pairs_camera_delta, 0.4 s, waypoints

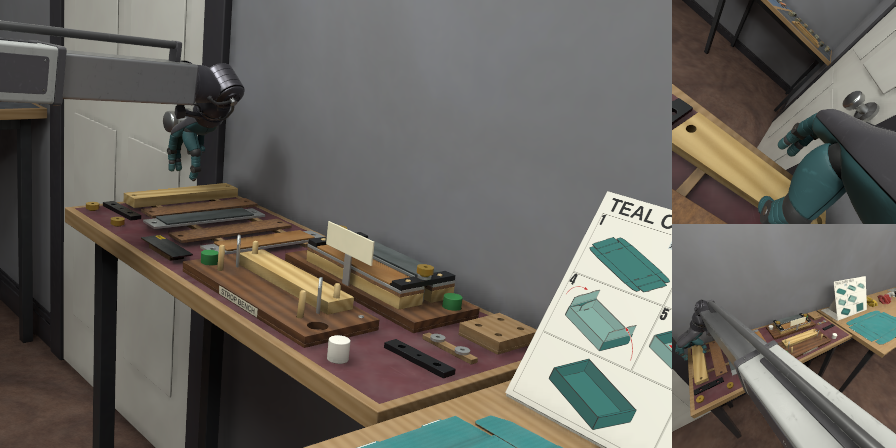R -324 -116 1917, -10 95 30, -62 -30 73, 60, tips 15 10 122, 24 84 123, 7 85 123, -9 31 78, -18 32 70. Base. Camera 527, 9 -96 -28

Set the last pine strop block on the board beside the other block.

position x=-5 y=+43 z=+10 grip=+1 thumb thumb_x=+0 thumb_y=+1 thumb_z=+0 index index_x=+0 index_y=-1 index_z=+0 middle middle_x=+0 middle_y=+0 middle_z=+0 ring ring_x=+0 ring_y=+0 ring_z=-1 little little_x=+1 little_y=+0 little_z=+0 | base forward=+0 left=+0 turn_left=+0.0
